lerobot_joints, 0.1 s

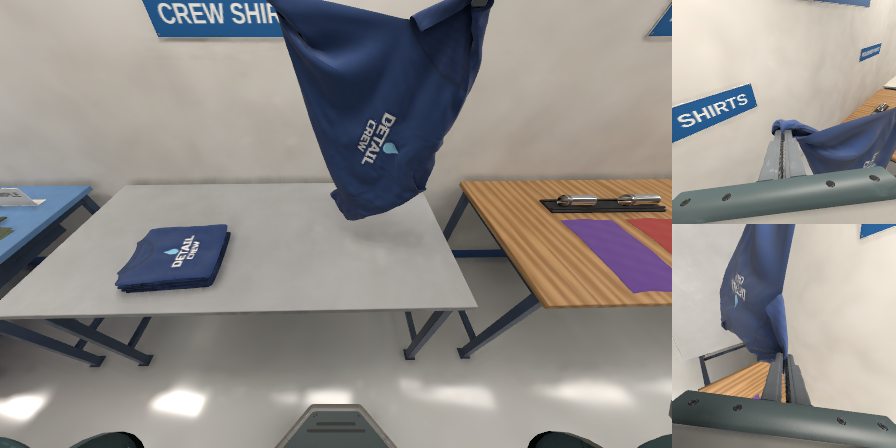R joints 130 32 -86 80 83 -102 -30, 705 -257 1568, 61 -17 -77, 74 -22 64, 6. L joints -45 143 63 77 124 -31 -1, 826 177 1582, 77 -54 -34, -57 -82 0, 4. Torso joints 832. Base. Head 0 45. Camera 138 0 1559, 70 0 -71, 0 -100 0
{"right_j1.pos": 129.9, "right_j2.pos": 32.0, "right_j3.pos": -86.2, "right_j4.pos": 79.8, "right_j5.pos": 83.2, "right_j6.pos": -101.8, "right_j7.pos": -30.4, "right_grip.pos": 5, "left_j1.pos": -44.7, "left_j2.pos": 142.8, "left_j3.pos": 62.9, "left_j4.pos": 76.6, "left_j5.pos": 124.2, "left_j6.pos": -30.8, "left_j7.pos": -1.5, "left_grip.pos": 3, "t1.pos": 831.7, "forward.pos": 0.0, "left.pos": 0.0, "turn_left.pos": 0.0, "pan.pos": 0.0, "tilt.pos": 45.0}

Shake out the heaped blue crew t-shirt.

{"right_j1.pos": 129.9, "right_j2.pos": 32.0, "right_j3.pos": -86.2, "right_j4.pos": 79.9, "right_j5.pos": 83.1, "right_j6.pos": -101.8, "right_j7.pos": -30.5, "right_grip.pos": 4, "left_j1.pos": -44.8, "left_j2.pos": 142.8, "left_j3.pos": 63.1, "left_j4.pos": 76.6, "left_j5.pos": 124.2, "left_j6.pos": -30.9, "left_j7.pos": -1.7, "left_grip.pos": 0, "t1.pos": 831.7, "forward.pos": -0.2, "left.pos": -0.1, "turn_left.pos": 0.0, "pan.pos": 0.0, "tilt.pos": 44.2}
